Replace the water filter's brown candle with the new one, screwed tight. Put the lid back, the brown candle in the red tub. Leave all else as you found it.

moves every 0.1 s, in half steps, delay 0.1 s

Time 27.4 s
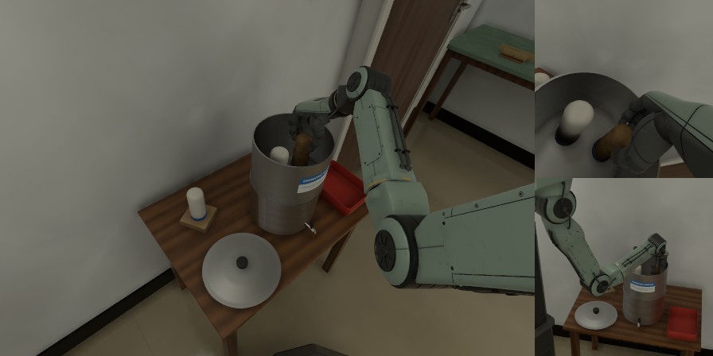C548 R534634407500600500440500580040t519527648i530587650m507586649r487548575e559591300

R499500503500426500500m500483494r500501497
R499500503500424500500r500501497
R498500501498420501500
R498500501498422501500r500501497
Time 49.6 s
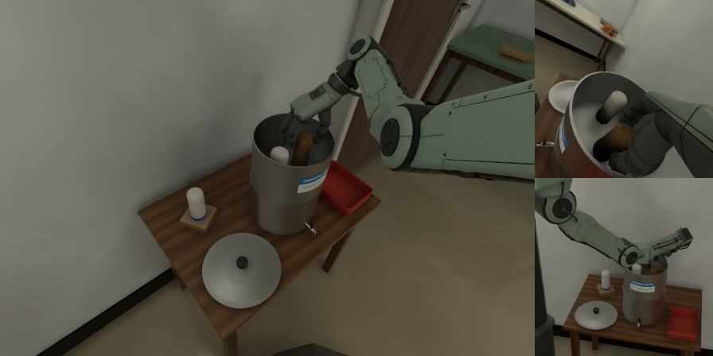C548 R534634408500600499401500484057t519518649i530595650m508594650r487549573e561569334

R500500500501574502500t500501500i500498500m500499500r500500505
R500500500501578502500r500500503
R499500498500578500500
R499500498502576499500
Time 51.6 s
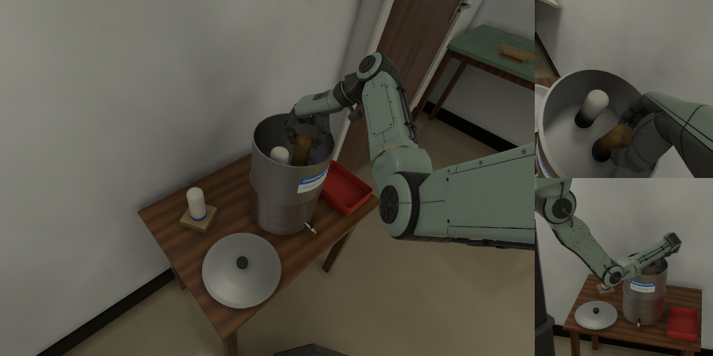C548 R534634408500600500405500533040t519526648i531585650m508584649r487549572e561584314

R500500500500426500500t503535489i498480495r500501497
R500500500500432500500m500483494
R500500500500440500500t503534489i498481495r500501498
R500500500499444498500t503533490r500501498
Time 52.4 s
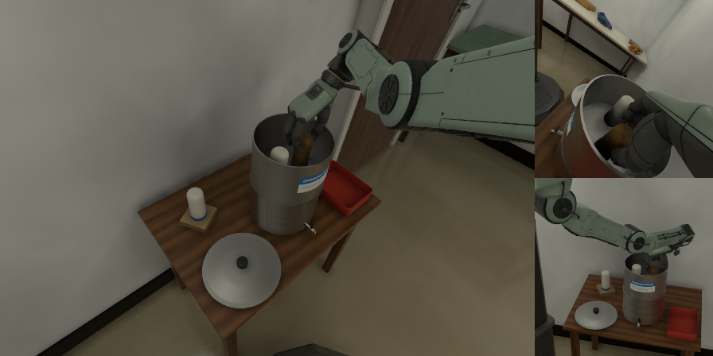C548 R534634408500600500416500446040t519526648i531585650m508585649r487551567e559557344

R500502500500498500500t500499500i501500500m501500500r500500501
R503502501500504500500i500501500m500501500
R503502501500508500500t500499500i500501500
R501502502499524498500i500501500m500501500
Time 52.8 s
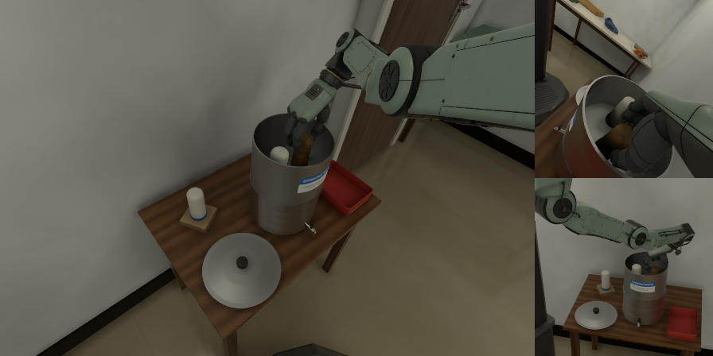C548 R534634408500600500418500443044t519524649i532587650m508587650r487551568e558553347

R500502500500538500500t501497500i500503500m500503500
R502500499500548500500t501494500i500507500m500507500r500498504
R502500499500556500500t501495500i499507500m500507500r500498507
R500500500502558499500t500497500i499503500m500504500r500497508
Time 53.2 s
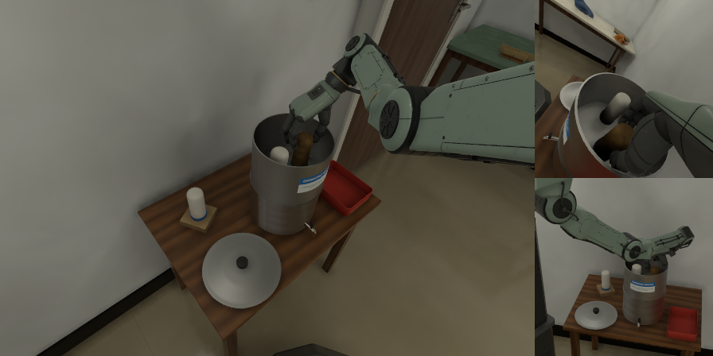C548 R534634408500600499405500470053t519520649i532592650m508592650r487550570e560564339

R497500499502564499500r500499507
R499500498501572502500t500501500m500499500r500500505
R501502497501578502500
R500502500500580500500r500500502
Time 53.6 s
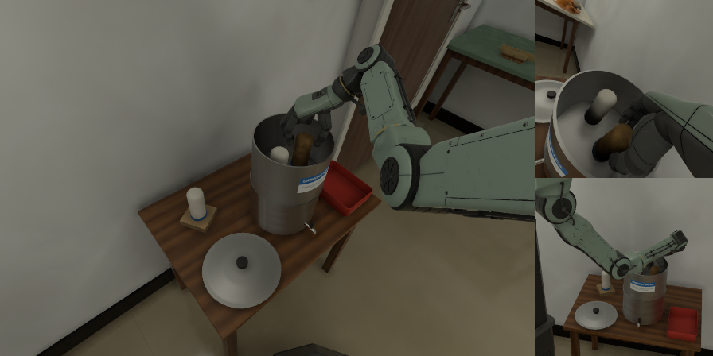C548 R534634408500600499402500521056t519519649i531593650m508594650r487549578e562578323

R498500501502578499500
R500500500502574499500
R499500498502570499500t500501500i500498500m500499500
R500500500502560499500t500505500i500495500m500495500
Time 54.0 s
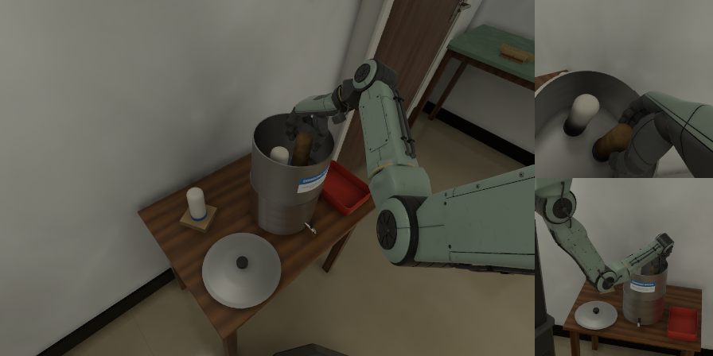C548 R534634408500600499430501571055t520519649i531593650m508593650r487548580e560589307

R500500500502546499500t500508500i500492500m500492500
R498502501500528500500t500510500i500495500m500490500
R498502501500514500500t500504500i500495500m500495500
Rt501504499m500498499
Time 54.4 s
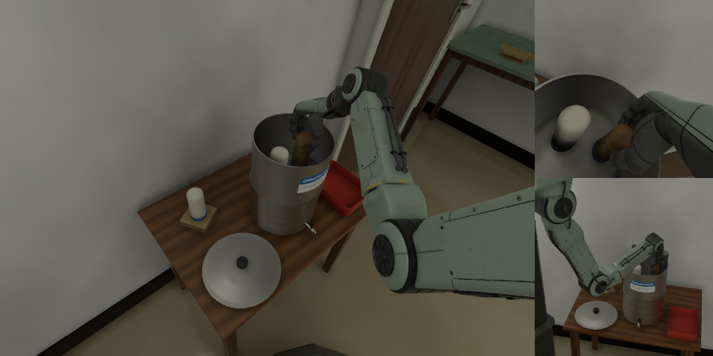C548 R534634408500600500454500589043t519524649i531587650m508586650r487548580e558592299

Rt503519496i499491498m499492497r500500497
R500502500500486500500t504534490i498484496m499485494r500500496
R500500500500466500500t505539488i498482495m499483494
R500500500500446500500t504539488i498480495m500482494r500500496
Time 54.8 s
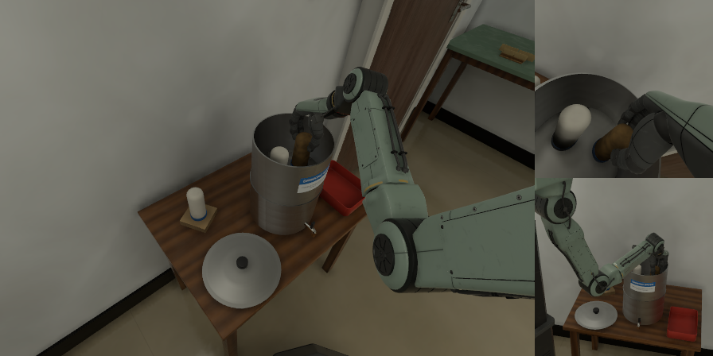C548 R534634407500600500449500586040t519526648i531585650m508585649r487548577e558592299

R498500501500434500500
R498500501500428500500r500500497
R500500500500424500500t504539487r500501497
R500502500500422500500
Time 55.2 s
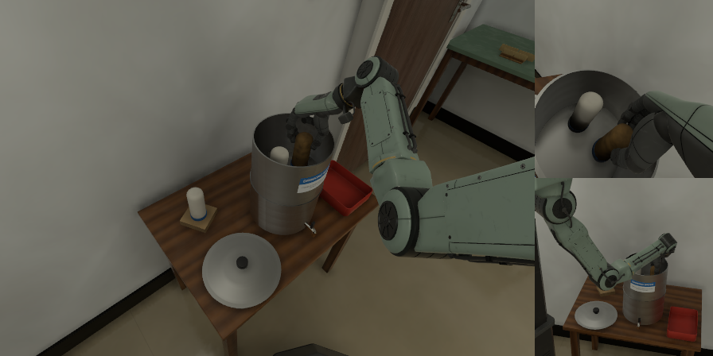C548 R534634408500600500413500550040t519526648i531585650m508585649r487548573e561587309

R500500500498424501500t504537488i498481495r500501497
R500500500498426501500
R500500500500430500500t504536489m499483494r500501497
R500500500500438500500
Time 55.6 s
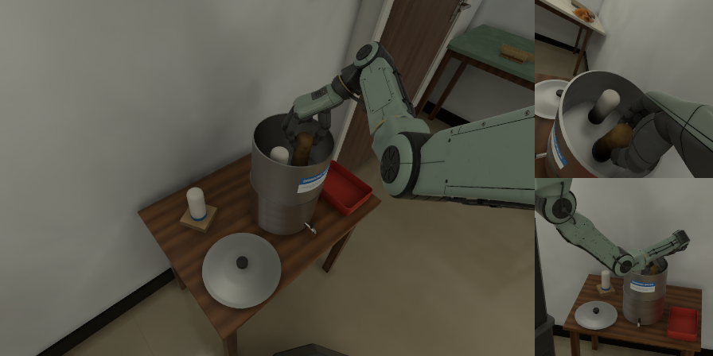C548 R534634408500600500400500495040t519526648i531585650m508585650r487550570e562576327

R500502500500444500500t504534490i497482496m500484495r500501498
R500502500500448500500r500502499
R500502500499454498500t504533490i498483495
R500502500499460498500
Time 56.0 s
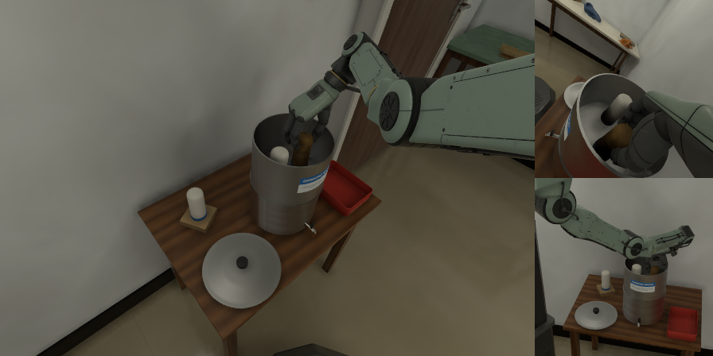C548 R534634408500600500413500451040t520526648i531586650m508585650r487552567e559558344

R502502499500474500500t503532491m499485495
hold
Rt503534490i497482496m499484495
hold
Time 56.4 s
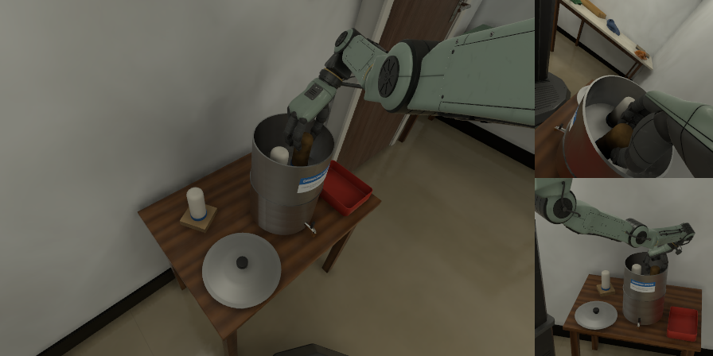C548 R534634408500600500419500441040t519526648i531585650m508585650r487552567e558552348

Rt503530492i498484496m500486495
Rt501513498i500493499m500494499
R500502500500504500500t501500500i501500500m501500500
R500502500500506500500t500499500i500501500m500501500
R502502499500506500500
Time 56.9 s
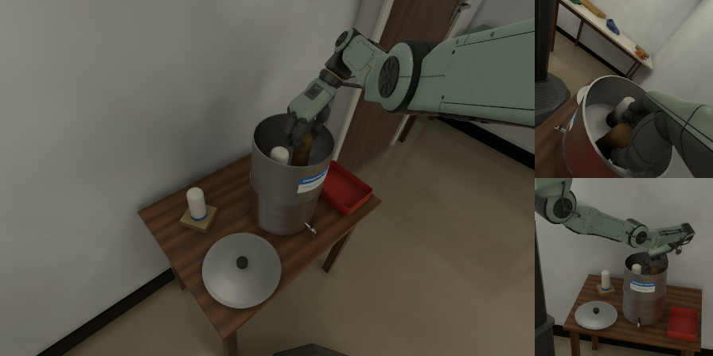C548 R534634408500600500419500442042t519525649i532586650m508586650r487552567e558552347

R503502501500518500500t501500500i500501500m500501500
R500502500500534500500t501498500i500502500m500502500
R500502500500546500500t501494500i500506500m500505500r500499502
R500500500500554500500t501493500i499508500m500507500r500497507
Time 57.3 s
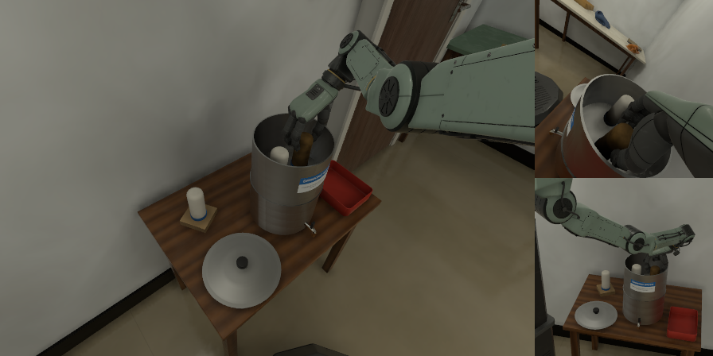C548 R534634408500600500412500453045t519524649i532588650m508588650r487552567e559559342

R500500500500558500500t500496500i499504500m500504500r500497508
R499500498500562500500t500499500r500497508
R499500498502570499500t500501500i500498500r500499506
R500500500502576499500
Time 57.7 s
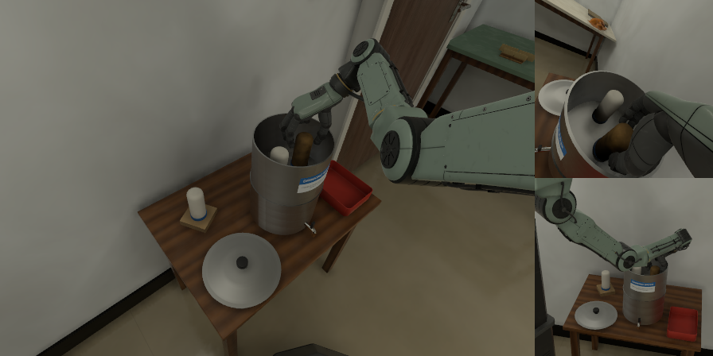C548 R534634408500600499400500495057t520518649i531594650m508594650r487549575e562574329

R500500500501578502500
R500500500501578502500r500500501
R500502500502574499500
R500502500502572499500i500499500
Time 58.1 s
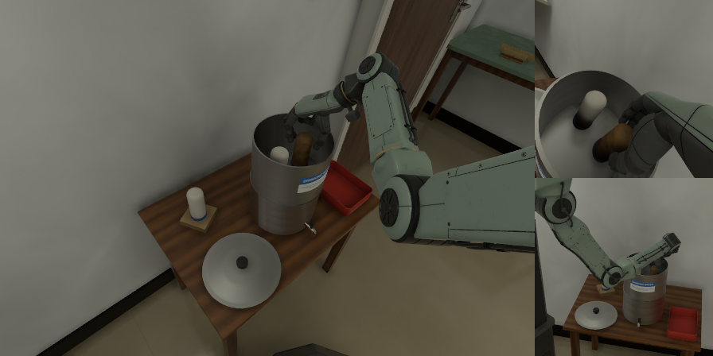C548 R534634408500600499414500552055t520519649i531593650m508593650r487548579e561586311

R497500499502564499500t500504500i500495500m500496500
R499500498500552500500t500507500i500492500m500492500
R500500500500534500500t500510500i500494500m500489500
R501502502501516497500t500505500i500494500m500494500
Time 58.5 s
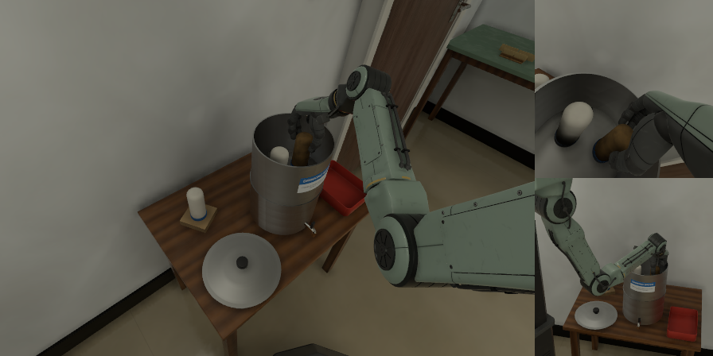C548 R534634407499600500448500585048t520522649i531589650m508590650r487548579e558592300

R498502501501508497500t500500499i500498500m500499500
R500502500500504500500t501515497i499491498m500494497r500500498
R500502500500490500500t503531492i498485496m500487495r500500496
R500500500500470500500t504539488i497480494m500482493
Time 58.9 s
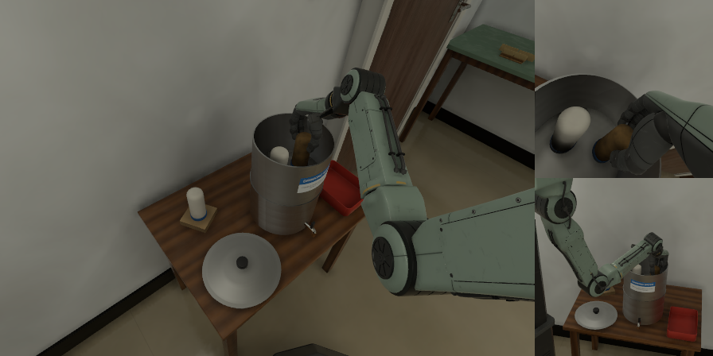C548 R534634408500600500456500590043t519523648i531585650m508586650r487548579e557592298

R500500500500452500500r500500496
R501500502500438500500t504539487i497479494m499481493r500500497
R501500502500430500500t504539488r500500497
R501500502500426500500r500501497
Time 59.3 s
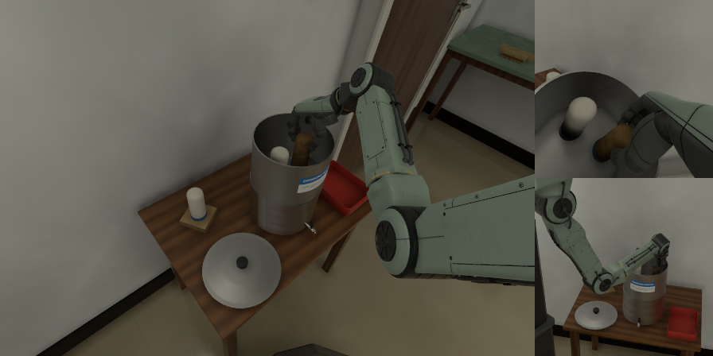C548 R534634407500600500429500570040t520526648i531585650m508585649r487548574e560590305

R501500502498422501500t503538488m500482494r500501497
R501500502498422501500t503537488i498480494m501483494r500501497
R501500502500424500500t503536489i498480495m501484494r500501497
R501500502500428500500t502535489i498481495
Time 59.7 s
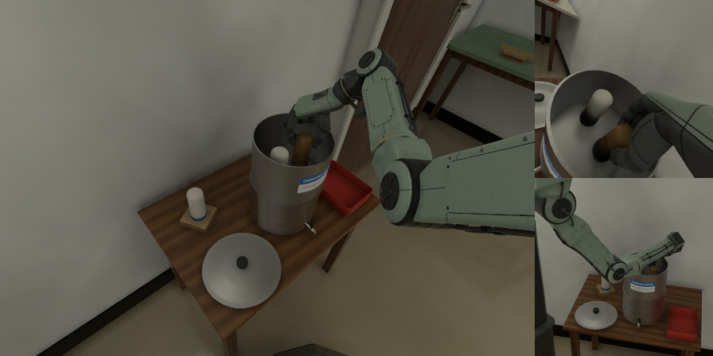C548 R534634407500600500402500520040t520525648i531585650m507584650r487549571e562580321

R500500500498436501500t502534490r500501498
R500500500498442501500t502533490i497482495m499485494r500502499
R501500502499444498500t502533491m499485495
R500500500499450498500t502532491
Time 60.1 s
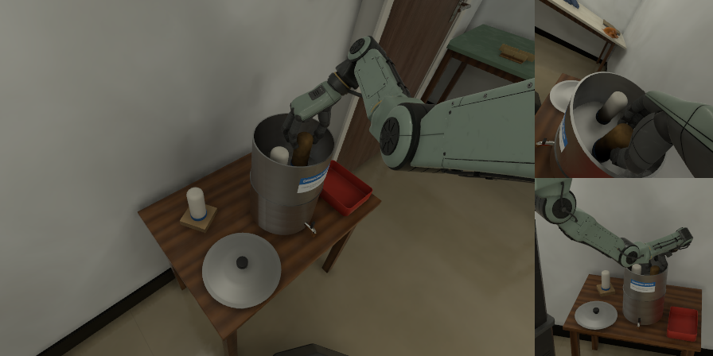C548 R534634408500600500404500471040t520525648i531585650m508584650r487551568e561567336

R501500502500458500500
R501500502500472500500t501517497i499491498m500492498
Rt499500500i501500500m501500500
R500502500500500500500t500499500i500501500m500501500
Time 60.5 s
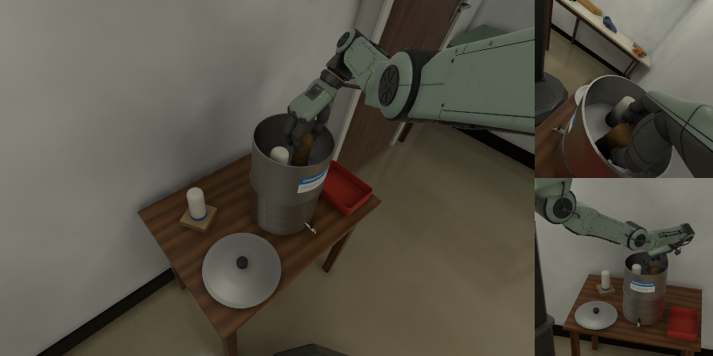C548 R534634407500600500418500443040t520525648i531585650m507585650r487552568e558554347

R502502499500504500500
R503502501499514498500t500499500i499500500m500501500
R501502502499530498500i500501500
R500502500500542500500t500495500i500504500m500504500r500499501
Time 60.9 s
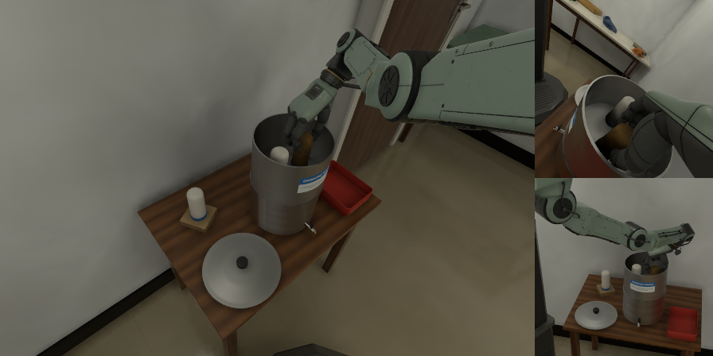C548 R534634408500600500416500446045t520524648i531588650m507587650r487552568e559555345

R499502498500550500500t500494500i499507500m500507500r500498505
R502500499500556500500t499496500r500497508
R500500500501560502500i500502500m501503500r500497508
R499500498501568502500r500499506
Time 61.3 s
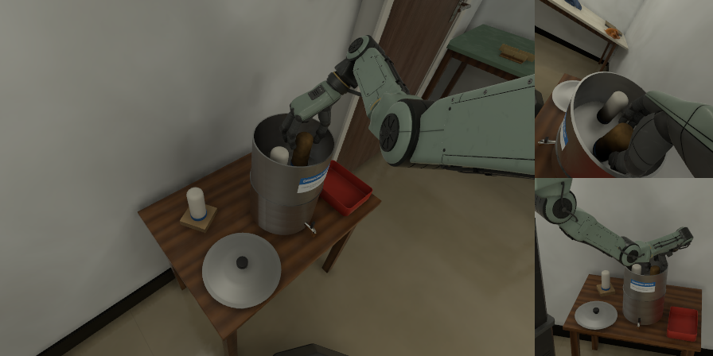C548 R534634408501600500402500479056t520518649i531594650m507593650r487550572e561569334

R499502498500574500500t500501500r500500504
R500502500502578499500
R500500500502580499500r500500502
R499500498500576500500
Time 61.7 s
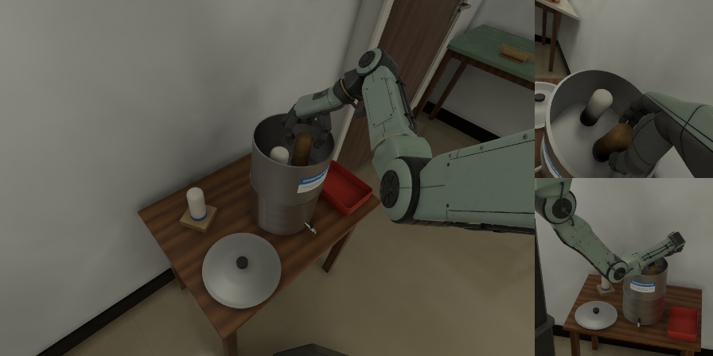C548 R534634408500600500406500534056t520519649i531593650m508594650r487549579e562583317

R500500500500572500500
R500502500502566499500t500503500i500496500m500497500
R500502500502556499500t500506500i500493500m500493500
R498500501502540499500t500509500m500490500
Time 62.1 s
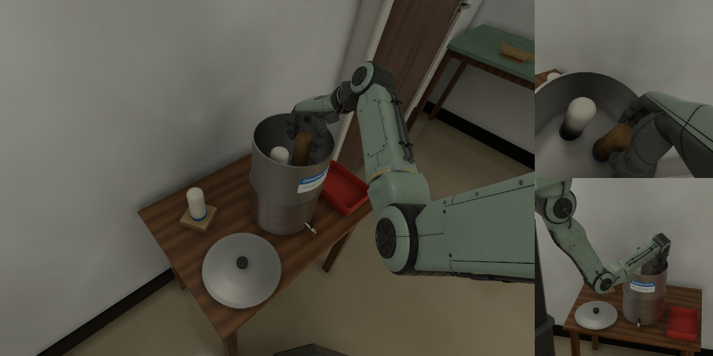C548 R534634408500600499438500578054t520519649i531593650m508593650r487548580e559591302

R498500501502522499500t500509500i500493500m500494500
R498502501500510500500t500499500i500494500m500494500
R500502500t502510498i499494499m500495498r500500499
R500502500499496498500t503526494i498488497m499488496r500500496
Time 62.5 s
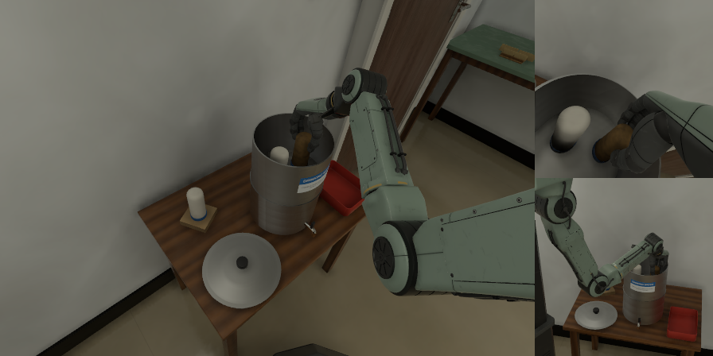C548 R534634408499600500455500589043t518523649i531586651m508586651r487548580e558592298

R500502500499478498500t505540488i497482495m499483493
R500500500500456500500i498481494r500500496
R500500500500440500500t504539488i498480495m500482494r500500497
R500500500500432500500i498479494m500482493r500500497
